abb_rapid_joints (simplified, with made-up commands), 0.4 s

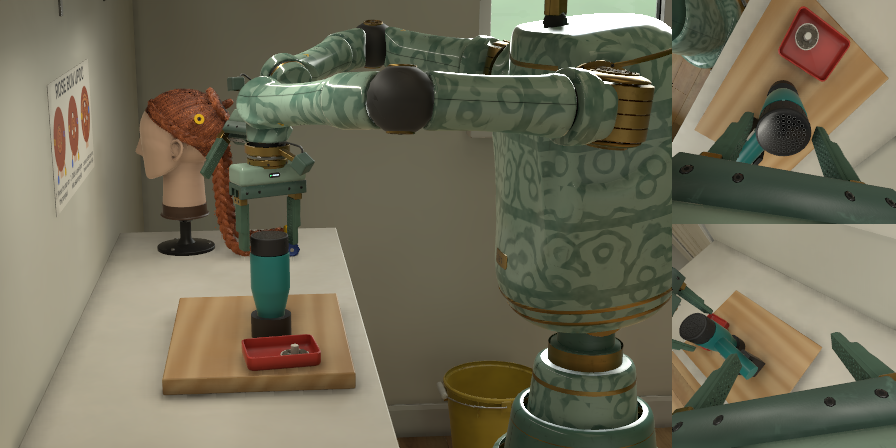R joints 110 49 -106 104 -106 44 2, 590 -146 251, 49 49 -72, 71 -71 1, 110. L joints 105 14 -102 76 -112 98 -37, 545 52 186, 1 1 -100, 93 37 1, 72. Torso joints 307. Base. Camera 655 1696 627, -13 -96 -25, -99 13 -1
T_ROB_R: MoveAbsJ [109.6,49.2,-105.6,104.3,-106.3,44.4,2.4], v10, fine, tool0;
T_ROB_R: g_MoveTo 110.0;
T_ROB_L: MoveAbsJ [104.6,13.7,-101.7,76.4,-112.2,98.0,-36.8], v10, fine, tool0;
T_ROB_L: g_MoveTo 72.5;
Set_torso [306.5];
Set_base [0.0,0.0,0.0];

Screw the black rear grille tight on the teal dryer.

T_ROB_R: MoveAbsJ [109.5,49.2,-105.6,104.2,-106.3,44.3,2.4], v10, fine, tool0;
T_ROB_L: MoveAbsJ [100.8,14.1,-96.2,76.2,-119.1,103.1,13.4], v60, fine, tool0;
Set_base [-0.1,0.0,0.0];
